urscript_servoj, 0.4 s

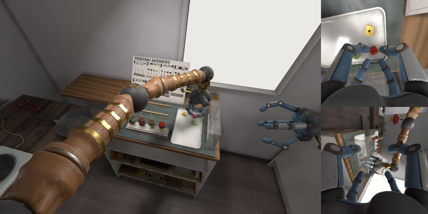R joints 87 50 -67 100 122 -95 -22, 561 -392 260, 12 94 -33, 73 14 67, 112, tips 0 -66 179, 66 0 179, 0 66 178, -66 0 178. L joints -5 78 -86 47 78 -84 -99, 800 -143 61, 0 0 -100, 88 48 0, 45, tips 0 32 179, 33 0 179, 0 -32 179, -33 0 179. Torso joints 352. Base. Head 7 45. Camera 118 6 760, 70 9 -71, 12 -99 0
servoj([1.5189, 0.8788, -1.1763, 1.7380, 2.1272, -1.6535, -0.3858]) # right
rq_move(109) # right
set_thumb([0.000, -0.066, 0.179]) # right
set_index([0.066, 0.000, 0.179]) # right
set_middle([0.000, 0.066, 0.178]) # right
set_ring([-0.066, 0.000, 0.178]) # right
servoj([-0.0957, 1.3562, -1.5069, 0.8135, 1.3657, -1.4677, -1.7301]) # left
rq_move(197) # left
set_thumb([0.000, 0.032, 0.179]) # left
set_index([0.033, 0.000, 0.179]) # left
set_middle([0.000, -0.032, 0.179]) # left
set_ring([-0.033, 0.000, 0.179]) # left
set_torso([0.352])
set_base([0.000, 0.000, 0.0000])
set_head([0.1214, 0.7788])

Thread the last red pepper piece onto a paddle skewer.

set_thumb([0.000, -0.065, 0.179]) # right
set_index([0.066, 0.000, 0.178]) # right
servoj([-0.0894, 1.3546, -1.5074, 0.8239, 1.3636, -1.4681, -1.7256]) # left
set_thumb([0.000, 0.033, 0.178]) # left
set_base([0.000, 0.000, -0.0003])
